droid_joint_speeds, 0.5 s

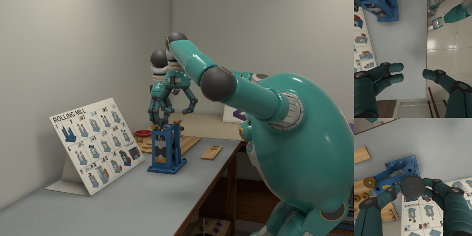R joints 124 38 -66 86 -78 103 -165, 487 7 1010, 0 -1 -100, 46 89 -1, 42, tips 0 -32 145, 12 27 146, -12 28 146. L joints 125 79 -63 114 -61 107 -133, 410 210 1076, 0 1 -100, -93 36 1, 34, tips 0 26 130, 12 -25 130, -12 -25 130. Torso joints 393. Base. Camera 313 1593 1369, 7 -97 -22, -100 -7 -1

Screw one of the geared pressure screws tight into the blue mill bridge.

[0.11, 0.03, -0.15, 0.00, 0.10, -0.10, 1.72, 0.78, 0.000, -0.009, 0.006, 0.000, 0.007, 0.004, 0.000, 0.007, 0.002, 0.01, 0.00, 0.00, 0.00, 0.00, 0.01, 0.00, 0.73, 0.000, 0.000, 0.000, 0.000, 0.000, 0.000, 0.000, 0.000, 0.000, -0.003, 0.000, 0.000, 0.000]
